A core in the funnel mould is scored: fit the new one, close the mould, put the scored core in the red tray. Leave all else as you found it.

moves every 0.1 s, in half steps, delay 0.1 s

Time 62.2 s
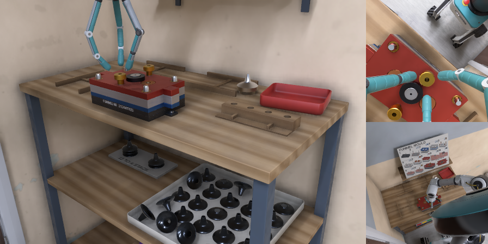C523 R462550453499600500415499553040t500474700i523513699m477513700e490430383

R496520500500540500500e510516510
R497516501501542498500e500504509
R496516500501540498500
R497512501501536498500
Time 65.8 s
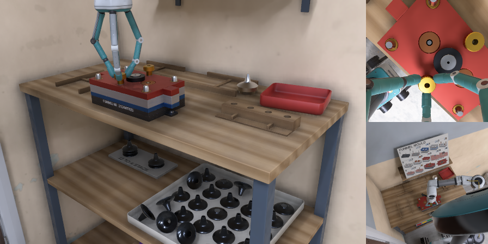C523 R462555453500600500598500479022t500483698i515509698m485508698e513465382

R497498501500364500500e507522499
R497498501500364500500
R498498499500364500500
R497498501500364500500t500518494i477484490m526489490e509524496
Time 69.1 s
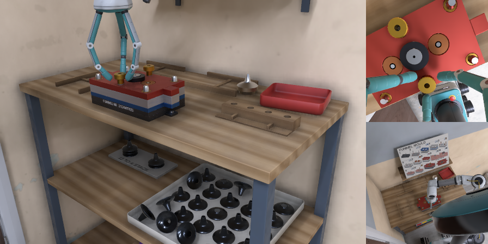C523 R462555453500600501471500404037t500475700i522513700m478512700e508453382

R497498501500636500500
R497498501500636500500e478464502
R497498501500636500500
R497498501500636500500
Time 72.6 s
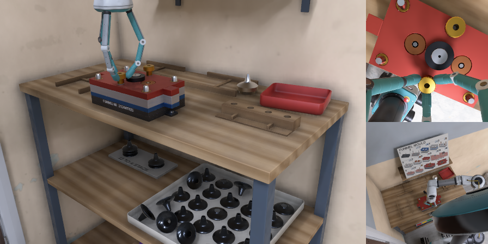C523 R462555453500600500584500446022t500483698i514510699m485508699e512464382

R497496501500362500500
R497496501500360500500
R497496501500360500500e508524498
R496496500500360500500
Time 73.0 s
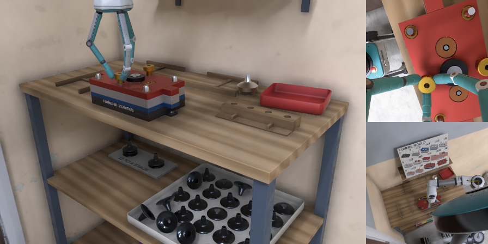C523 R462555453500600500597500526022t500482698i514509699m485508699e514468382

R496496500500362500500
R496496500500362500500e509526496
R496496500500362500500
R496496498500368500500e507520495
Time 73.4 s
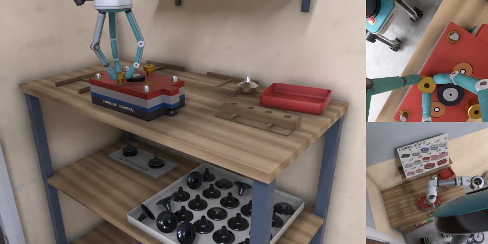C523 R462555453500600500546500589022t500482698i514509699m485508699e515472382

R496496498500406500500
hold
R496496500498484499500
hold
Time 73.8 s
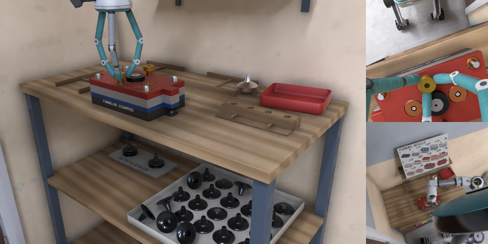C523 R462555453500600500496500600022t500483698i515509699m485508699e515474382

hold
R498496499500512500500t500514495i482486492m520490492
R498496499500528500500t500505499i494495498m507497498
R496496498500566500500t500499500i500501500m499500500
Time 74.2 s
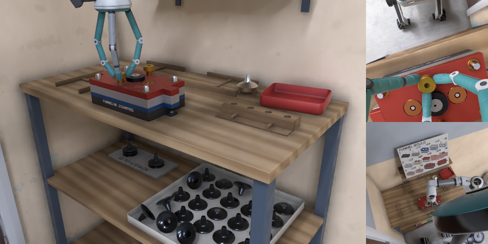C523 R462555453500600500499500600022t500482699i515509699m486509699e515473382

R496496500500600500500t500499500i500501500m498500500e498484495
R496498500500624500500t500498500i500501500m498500500
R497498501500634500500t500498500i501502500m498499500
R498498499500636500500t500495500i505503500m495502500e496480495
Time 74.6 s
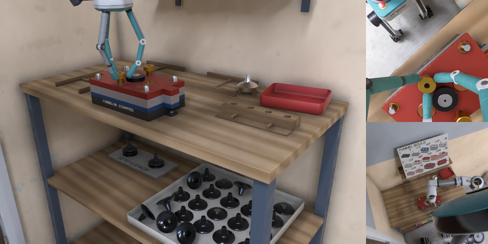C523 R462555453500600500554500584027t500480699i517510700m483511700e514470382

R498498499500636500500
R498498499500636500500
R497498501500636500500t500499501e495480497
R497498501500636500500
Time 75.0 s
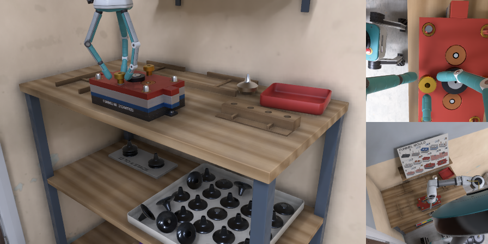C523 R462555453499600500598501518037t500475699i521513700m478512700e513467382

R497498501500636500500
R496498500500636500500e494474494
R498498499500636500500
R497496501500636500500
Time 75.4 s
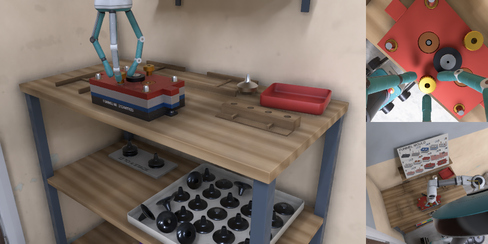C523 R462555453499600500580501440038t500475700i522513700m478512700e512462382

R496496500500636500500e488468498
R497498501500636500500
R498498499498636499500
R498498499498636499500
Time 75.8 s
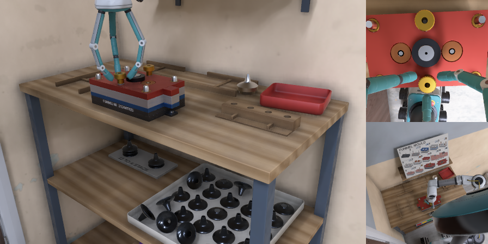C523 R462555453499600501511501401038t500475700i522513700m478512700e509456382

R498498499500636500500e484468500
R497498501500636500500
R497498501500636500500
R496498500500636500500
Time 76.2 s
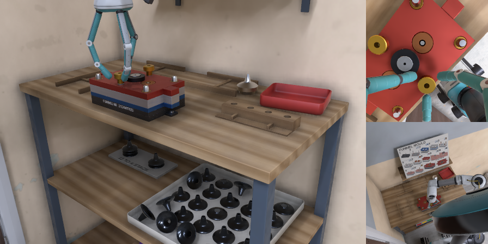C523 R462555453500600500435500424038t500475700i522513700m478512700e506450382

R497498501500636500500e476462503
R497498501498636499500
R497498501498630499500
R497498501500592500500
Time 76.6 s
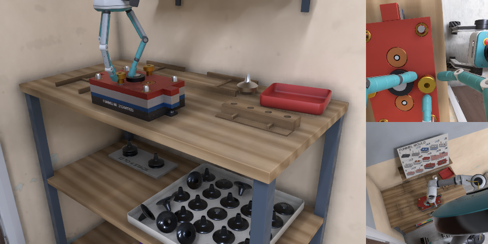C523 R462555453500600500400500495038t500475700i522513700m478512700e501443383

hold
hold
hold
hold
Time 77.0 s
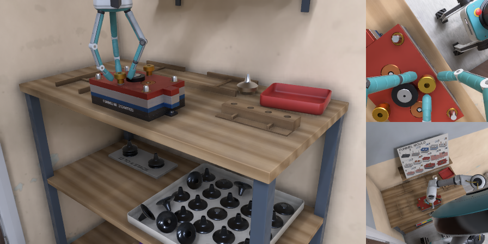C523 R462555453500600500403500525038t500475700i522513700m478512700e500442383

Rt500503500i497498500m503499500
Rt500506500i495497500m505497500
hold
Rt500506500i495497500m505497500
Rt500501500i499499500m501500500
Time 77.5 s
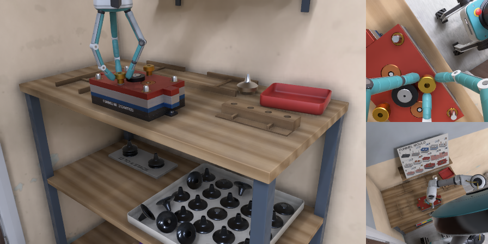C523 R462555453500600500403500525026t500481700i517510700m483510700e500442383

Rt500508497i490494496m510495496
Rt500514495i482489493m518490493
Rt500519493i477486490m523486490
R496496500500494500500i477486490m523487490
R496496500500454500500i476486490
R496496500500410500500m524487490e521528495
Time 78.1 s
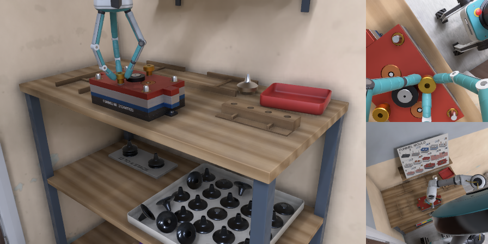C523 R462555453500600500403500522022t500483699i515509699m484508699e501442383

R496496500500376500500t500519493i476486489m525487489
R496496500500364500500i476485489m526487489
R496496500500362500500
R496496498501362498500e526542494
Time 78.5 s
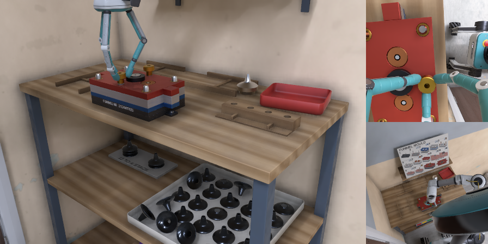C523 R462555453500600500412500453022t500483699i515509699m484508699e506449382

R496496498501362498500
R496496498501360498500e518534496
R498496499500360500500
R498496499500360500500
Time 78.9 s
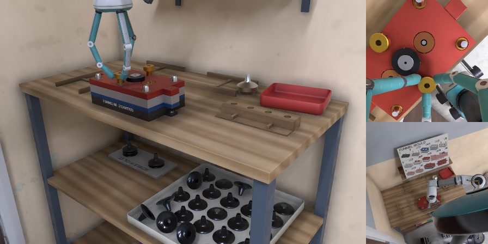C523 R462555453500600500475500403022t500483699i515509699m484508699e509455382

R498496499500362500500e516534495
R498496499500362500500
R498496499500362500500
R498496499500360500500e514532499
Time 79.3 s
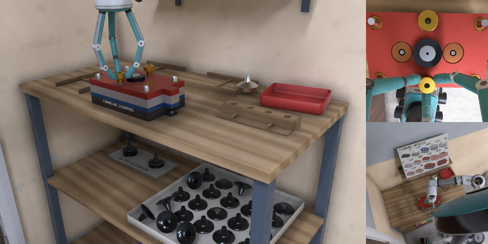C523 R462555453500600500555500416022t500483699i515509699m485508699e511461382

R498496499500360500500
R496496500500360500500
R497496501500362500500e510528498
R498496499500362500500
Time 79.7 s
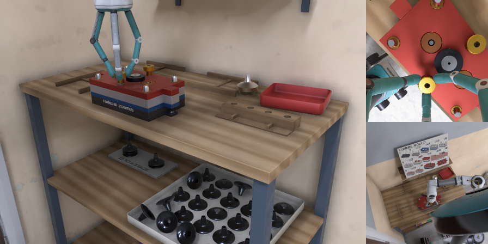C523 R462555453500600500599500485022t500483699i515509699m485508699e513466382

R498496499500360500500
R498496499500360500500m526488489e508524498
R498496499500360500500
R497496501500362500500e506516497
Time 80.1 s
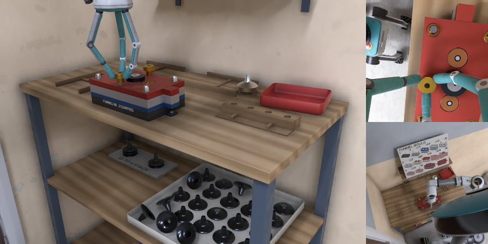C523 R462555453500600500578500563022t500483699i515509699m485508699e514470382

R497496501500362500500
R497496501500368500500
R497496501500406500500
hold
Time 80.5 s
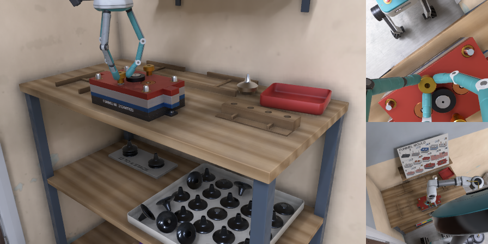C523 R462555453500600500508500600022t500483698i515509699m485509699e515474382

R497496501500484500500
Ri474486489
hold
R496496500500502500500t500514495i480489492m519490492
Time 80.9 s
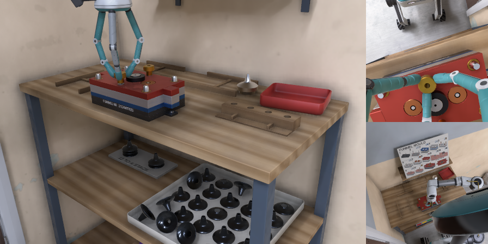C523 R462555453500600500495500600022t500483698i515509699m485509699e515474382

R497496501500512500500t500505499i493496498m507497498
R497496501500528500500t500499500i501500500m499500500
R497496501500566500500t500499500i501501500m499501500e500490496
R496498500500600500500t500499500i501501500m498501500
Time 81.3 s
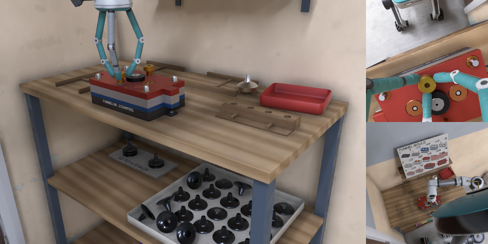C523 R462555453499600500512500599026t500481699i518509700m483510699e515474382

R496498500498624499500t500498500i501502500m498501500e497480496
R496498498498632499500t500496500i504503500m496502500
R498498499500636500500t500495500
R498498499500636500500m497502500e498480492
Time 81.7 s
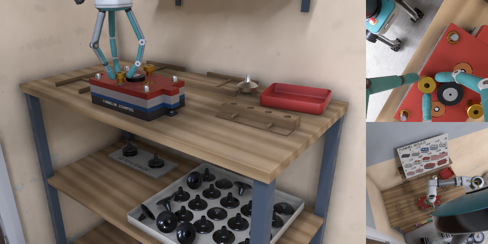C523 R462555453500600500577501564034t500477699i521512700m480512699e514470382

R497498501500636500500i501501500
R497498501500636500500
R496498500500636500500
R498498499500636500500e494472494
